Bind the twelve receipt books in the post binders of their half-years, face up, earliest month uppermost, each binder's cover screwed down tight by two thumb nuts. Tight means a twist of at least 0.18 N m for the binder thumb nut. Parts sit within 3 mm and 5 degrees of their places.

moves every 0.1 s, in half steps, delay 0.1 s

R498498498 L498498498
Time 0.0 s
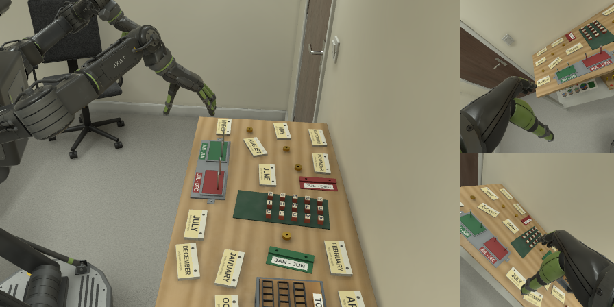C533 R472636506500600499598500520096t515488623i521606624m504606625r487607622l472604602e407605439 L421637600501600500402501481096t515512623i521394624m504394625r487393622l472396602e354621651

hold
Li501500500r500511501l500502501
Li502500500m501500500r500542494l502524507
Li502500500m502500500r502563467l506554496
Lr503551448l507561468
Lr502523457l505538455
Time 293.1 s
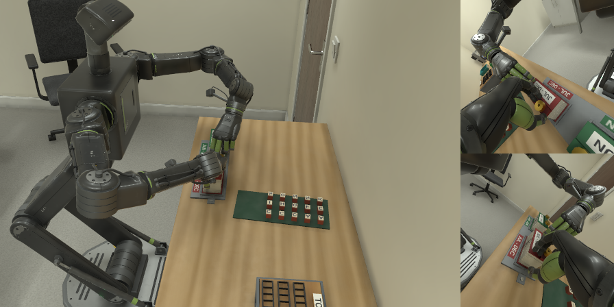C533 R485701516503596528505472596033t515523624i524571625m506570625r490540566l478539559e429651433 L495697545498600493532507595033t515477624i524429625m506429626r490461563l478461558e484652639

Rm500502502 L498496502498426500500r500500502e479422525
L498496502500436500500l501500501
L498498502500440500500r500499501
L496500500500440502500r500499501e496474492
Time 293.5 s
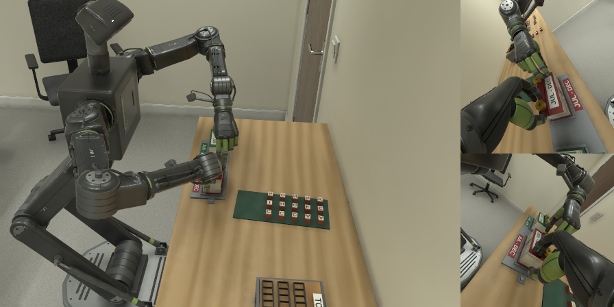C533 R485701515503596528505472596033t515523624i524571625m506571625r490540566l478539559e429651433 L495697545502600493480507598033t515477624i524429625m506429626r490461565l479461559e479637646

L496498500500436502500e508520494
L500498500500434500500e517548487
L502496500500426498500e521540469
L502498500500412498500
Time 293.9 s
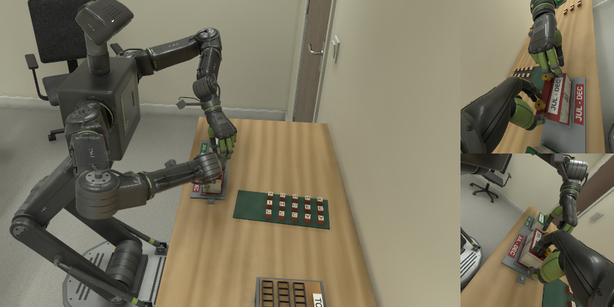C533 R485701515503596528505472596033t515523624i524571625m506571625r490540566l478539559e429652433 L494697545504600495438507578033t515477624i524429625m506429626r490460566l479461559e480637644

L500498498500400498500
L500496498500394498500
Rm500501503 L502496498502392498500e508472375
L500500498502392500500e498472374
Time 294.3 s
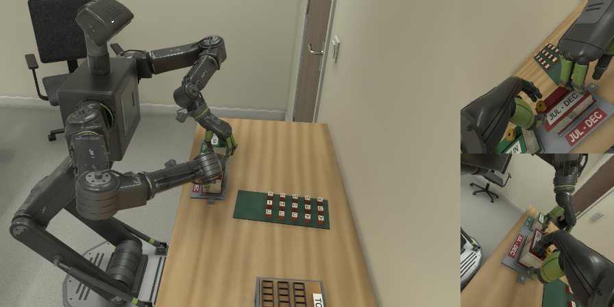C533 R485701515503596528505472596033t515523624i524571625m506571625r490540566l478539559e429652433 L494697545507600498402508517033t515477624i524429625m506429626r490460566l479461559e485639627

L500500500502392500500e492488386
L500502500502392500500
L500502500502400500500e490520416
L498502500502418500500e485500435
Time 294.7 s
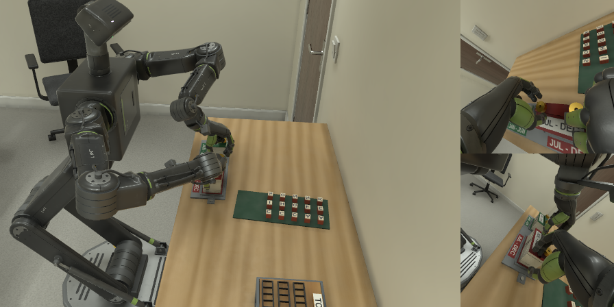C533 R485701515503596528505472596033t515523624i524571625m506571625r490540566l478539559e429652433 L494697544506600504419508442033t515477624i524429625m506429626r490460566l479461559e484637604

L500500502502444500500e486490457
Rm499500502 L500498502500472500500
hold
L500500502
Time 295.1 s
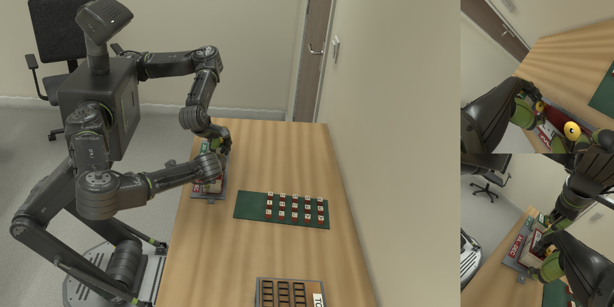C533 R485701515503596528505472596033t515523624i524571625m506571625r490540566l478539559e429652433 L494697544505600507443508418033t515477624i524429625m506429626r490460566l479461559e481637594

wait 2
Rm500500502
hold
L502500502
hold
Rm501501502
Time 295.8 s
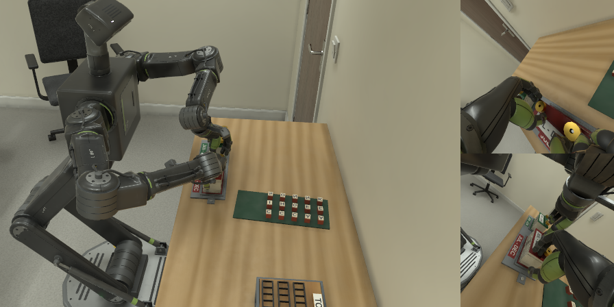C533 R485701515503596528505472596033t515523624i524571625m506571625r490540566l478539559e429652433 L494697544504600506443508418033t515477624i524429625m506429626r490460566l479461559e482637594

hold
Lt500497500i500503500m500504500
L498500502t500495500i500510500m500506500
L498502502500502500500i500505500m500506500
Lt500496500i500505500m500506500
L500498502500504500500t500496500i500503500m500505500
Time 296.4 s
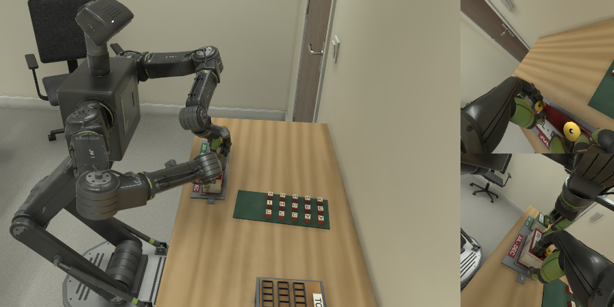C533 R485701515503596528505472596033t515523624i524571625m507571625r490540566l478539559e429652433 L494698544504600506443508418023t515473624i524436625m506434626r490460566l479461559e482637594

Lt500498500
Rm500500502 L500500502500504500500t500491498i499504499m500504498r500500499l500500499
L500500502500522500500t502481494i498509497m500508496r500500497l500500497e500490510
Rm499500503 L498500502500546500500t502480493
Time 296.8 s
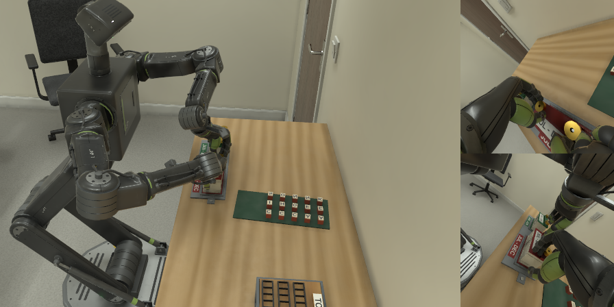C533 R485701515503596528505472596033t515523624i524571625m507571625r490540566l478539559e429652433 L494698544505600506441508420019t515472625i524437626m506438626r490460566l479461559e482637595

L498500504500574500500t501480493i498512496m499509496r500500497e513498553
L500500504498596500500r500500497l501499498e512488576
Rm500500502 L502500504498606502500t499479493i498514495m500510496l501499498
L500500504500610502500r500500497l501499498
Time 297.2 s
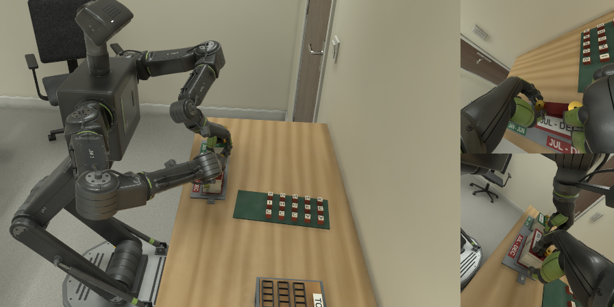C533 R485701515503596528505472596033t515523624i524571625m506571626r490540566l478539559e429651433 L494698544507600503409508458016t518469624i524437626m505440625r490460562l479461556e483635605

L500500504500610500500t498477492i498514495r500500497l500500498
L500500504500610500500t497476491i497515495l500500498
Rm500501502 L498500504500606502500t497474490m499510495r500499497l500500498
L498500504498600502500t496475491m499510496l500499498e481516593
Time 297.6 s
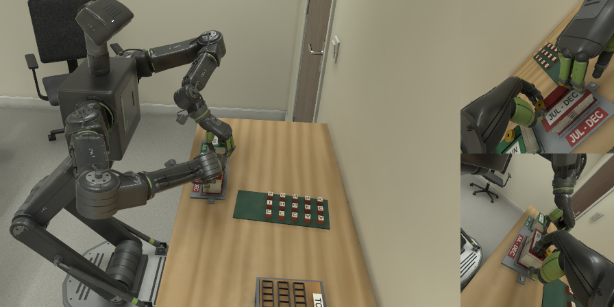C533 R485701516503596528505472596033t515523624i524571625m506570625r490540566l478539559e429651433 L495698545507600498407508537016t519469624i524437625m506440625r490460559l479460553e483635629

Rm500501502 L498500502498588502500t495477492
L498500502498574502500t494479492m501509496r499499499
L500500502498550502500t493482493i499514495m501509496l500499499
Rm500501502 L498500502498524502500t493484494i499512496m501508497r499499499
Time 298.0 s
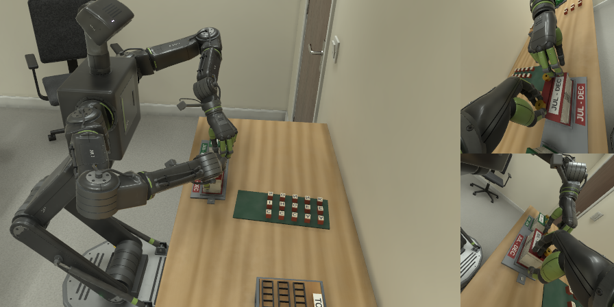C533 R485701516503596528505472596033t515523624i524571625m506571625r490540566l478539559e429651433 L495698545504600494448508585015t519468624i523436626m505440625r490459557l478459551e480637644

Lt492486495m501507497r500498499
Lt492486495m501506497
Lt492487495
Lt496493498i499506499m500504499r500501500
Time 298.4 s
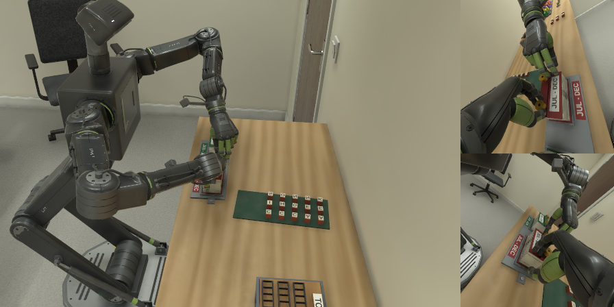C533 R485701515503596528505472596033t515523624i524571625m506571625r490540566l478539559e429651433 L495698545504600492458509590016t518469624i525436626m506439625r490457556l478458551e479638646

L498498502t501500500i500500501m500501500
L496498502502486502500t502502500i500498500m500498500
L496496500502464502500t502504500i500496499m500496500
L496496500502438502500t500508500i499493499m500491500r500501502l500501501e513504469
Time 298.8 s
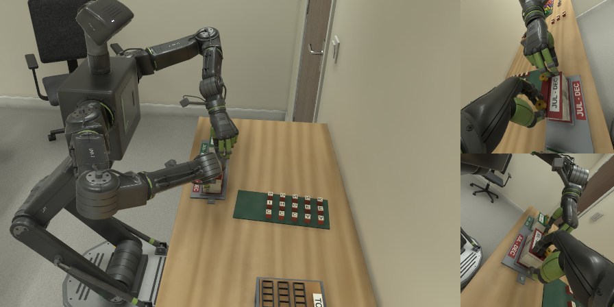C533 R485701515503596528505472596033t515523624i524571625m506571625r490540566l478539559e429651433 L495698545504600493455508589019t517470624i525434627m506437626r490458556l478458551e479637646

L498496498500414500500t498506500i499494499m500491499r500501504l501502505
L500496498500400500500i499497499m500495499l500501504
L502496498500396500500t498501500i499500500r500501506l501502504
L502496498502394500500i500501500m500501500l500501504e512484381
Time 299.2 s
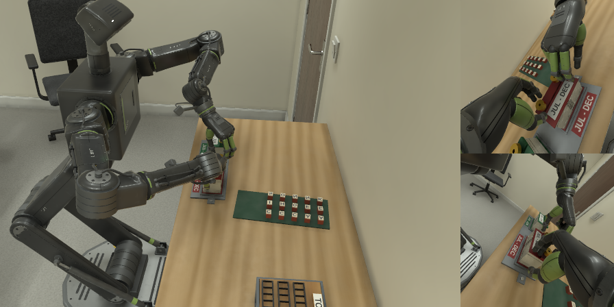C533 R485701516503596528505472596033t515523624i523571625m506571625r490540566l478539559e429651433 L494697545506600496415508551034t517476624i524428625m506428625r490459559l478460554e483637635

Rm500501503 L500498498502394500500r500500504l501501504e502478376
L500500500502404498500i500501500r500500502l500500502
L498502502502422498500r500500502l500500502e500520418
Rm500500502 L498504502502448500500l500500501
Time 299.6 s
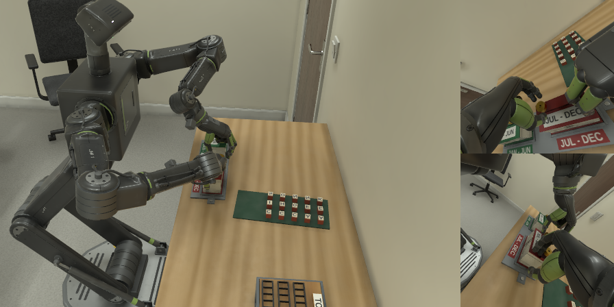C533 R485701515503596528505472596033t515523624i523571625m506572625r490540566l478539559e429652433 L494697544507600501402507481033t516477624i524429625m506429625r490460564l479461559e484635612

L500502502502476500500
Lr500500501
Rm500500502
hold
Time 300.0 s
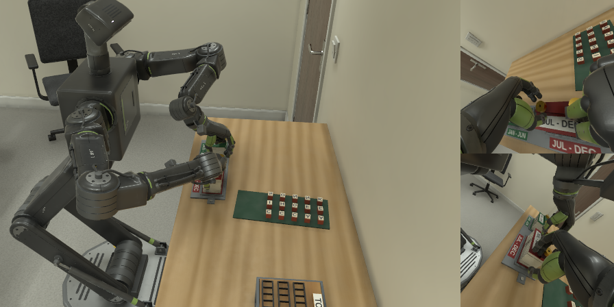C533 R485701515503596528505472596033t515523624i523571625m506571625r490540566l478539559e429651433 L494697545507600503409508459033t516477624i524429625m506429625r490460566l478461559e484638606

Lt499489500i500511500m501511500
L500500500500502500500
L500502500t500498500i500503500m500502500
L500502500500502500500t501492497i499502498m499501498r500500499l501500499
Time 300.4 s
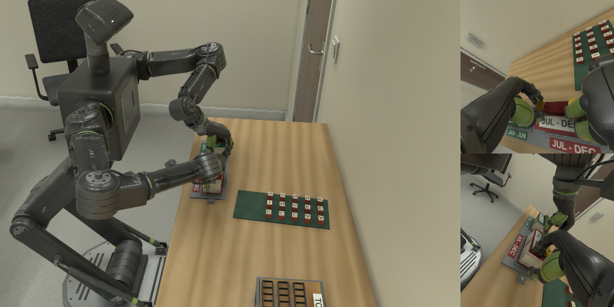C533 R485701515503596528505472596033t515523624i523571625m506571625r490540566l478539559e429651433 L494697544507600504409508460020t515471625i524437626m507437626r490460566l478461560e484638606

Lt503479492i498508496m499507496r500500497l501500497
L500500502498502500500t504469487i498515495m499514494
L500498502498504500500r500500497l501500497
Lt503471488i498515495m500513494r500500497l501500497e498490502
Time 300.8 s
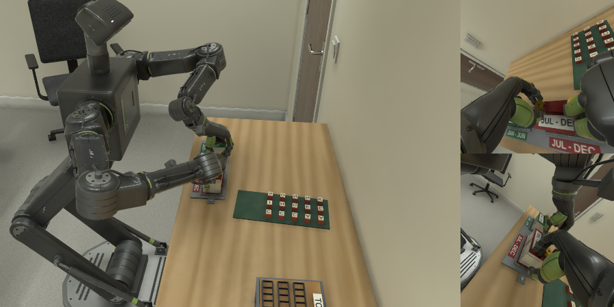C533 R485701515503596528505472596033t515523624i523571625m506571625r490540566l478539559e429651433 L494698544507600503408508461016t515468623i524437625m505437624r490460563l479461557e484638606

L502500502500510500500t502474490i497514495m500511495r500500497e494474502
L502500502500524500500t502479493i498511497m500509497r500500497l500500498e495472516
L500500504500542500500t502475491i498513496m500510496r500500497l500500498
L500500504500558500500t502472489i498515495m500512495l500499498
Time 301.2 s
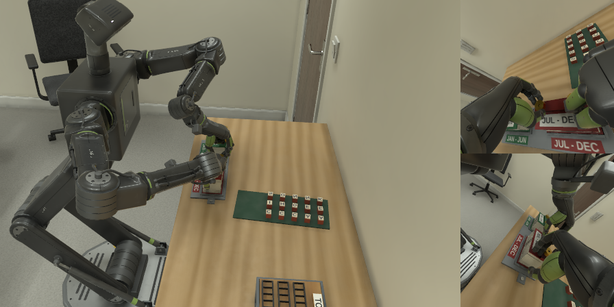C533 R485701515503596528505472596033t515523624i523571625m506571625r490540566l478539559e429651433 L494698544508600502404508473016t517469623i524437625m505438624r491460560l479461554e484634608

L502500504500566500500t500471487i497516494r500499498
L502500502500568500500t497471488l500499499
L502500502500570500500r499499499l500499499
L502500502498570502500t495472488m501511495r499499499
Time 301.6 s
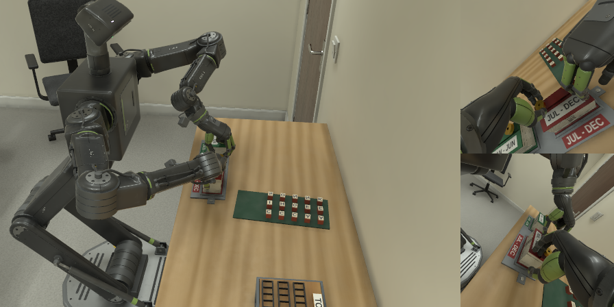C533 R485701516503596528505472596033t515523624i523571625m506571625r490540566l478539559e429652433 L494698545508600499402508520015t520468624i523437625m505439624r491459558l479460552e484634621

L500500502498564502500
L500500502500552500500t493472487r500499499l500499499
L500500500500534500500
hold
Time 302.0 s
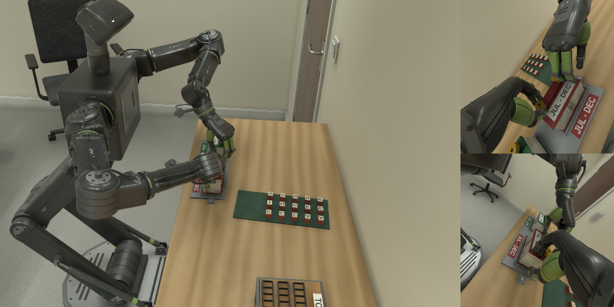C533 R485701516503596528505472596033t515523624i523571625m506570625r490540566l478539559e429652433 L495698545506600496419508558015t521468624i523436625m506439624r490458557l478459551e482637636

L498500500498504500500t491472488r500498499
Rm500501502
L498500500500502500500
Lt491472487
